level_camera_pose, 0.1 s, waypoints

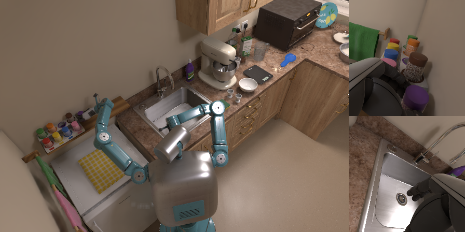R -111 1325 1046, 0 100 0, -20 0 98, 96, tips 15 -12 123, 21 106 124, 4 106 125. L -720 1257 1147, -72 54 43, 52 0 86, 34, tips 15 -22 124, 21 -72 125, 4 -70 125. Base. Camera 2399, -5 75 66, 100 6 0
R472831512500600500480500598096t500500500i500500500m500500500 L320814537428554543552500586034t500500500i500500500m500500500 B500500500

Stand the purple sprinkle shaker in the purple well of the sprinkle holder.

L320805537429554544553500585019t501487497i500508498m500504499
